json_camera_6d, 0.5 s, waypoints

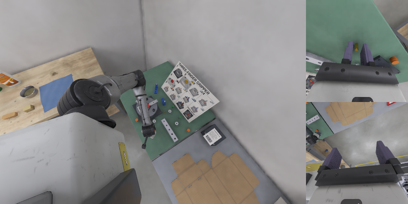R 289 445 44, 0 41 91, 34 86 -38, 94. L -28 248 802, 0 41 91, -87 -45 20, 23. Base. Head 70 66. Camera 869, 0 -41 -91
{"right": {"position": [0.289, 0.445, 0.044], "rotation": [0.940, -0.313, 0.139, 0.342, 0.859, -0.382], "gripper": 0.094}, "left": {"position": [-0.028, 0.248, 0.802], "rotation": [-0.488, 0.798, -0.353, -0.873, -0.445, 0.200], "gripper": 0.023}, "base": [0.000, 0.000, 0.000], "head": [1.222, 1.151]}

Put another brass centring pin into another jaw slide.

{"right": {"position": [0.289, 0.445, 0.044], "rotation": [0.940, -0.313, 0.139, 0.342, 0.859, -0.382], "gripper": 0.094}, "left": {"position": [-0.028, 0.251, 0.810], "rotation": [-0.488, 0.798, -0.353, -0.873, -0.445, 0.201], "gripper": 0.000}, "base": [0.000, 0.000, 0.000], "head": [1.221, 1.151]}
